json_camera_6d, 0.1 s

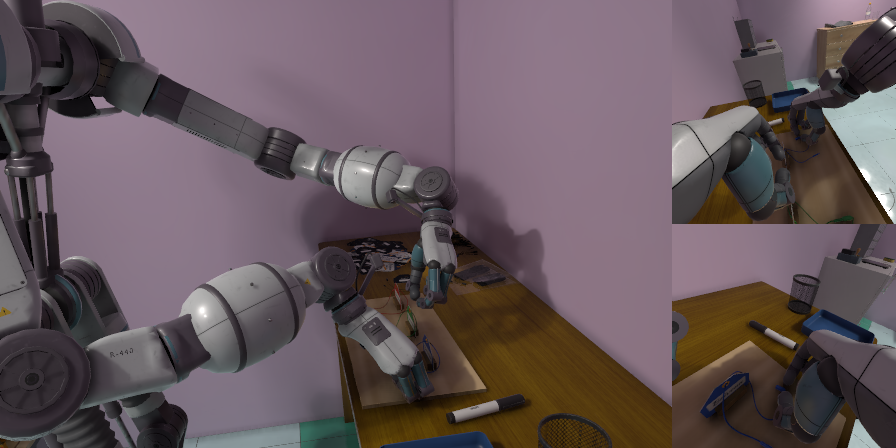R 131 291 838, 34 80 49, 49 30 -82, 3, tips 24 41 133, 26 75 135, 9 54 93. L 165 160 942, -28 94 18, -25 -25 94, 5, tips 24 -40 133, 27 -77 135, 9 -54 93. Base. Camera 535, -8 -96 -28
{"right": {"position": [0.131, 0.291, 0.838], "rotation": [0.804, -0.518, 0.291, 0.489, 0.299, -0.819], "gripper": 0.003, "thumb": [0.024, 0.041, 0.133], "index": [0.026, 0.075, 0.135], "middle": [0.009, 0.054, 0.093]}, "left": {"position": [0.165, 0.160, 0.942], "rotation": [-0.926, -0.221, -0.306, -0.250, -0.252, 0.935], "gripper": 0.005, "thumb": [0.024, -0.040, 0.133], "index": [0.027, -0.077, 0.135], "middle": [0.009, -0.054, 0.093]}, "base": [0.000, 0.000, 0.000]}

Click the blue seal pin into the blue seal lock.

{"right": {"position": [0.131, 0.293, 0.838], "rotation": [0.806, -0.516, 0.290, 0.488, 0.302, -0.819], "gripper": 0.003, "thumb": [0.024, 0.042, 0.133], "index": [0.026, 0.076, 0.137], "middle": [0.009, 0.054, 0.093]}, "left": {"position": [0.165, 0.161, 0.942], "rotation": [-0.926, -0.220, -0.306, -0.249, -0.252, 0.935], "gripper": 0.004, "thumb": [0.024, -0.040, 0.133], "index": [0.027, -0.076, 0.135], "middle": [0.009, -0.054, 0.093]}, "base": [0.000, 0.000, 0.000]}
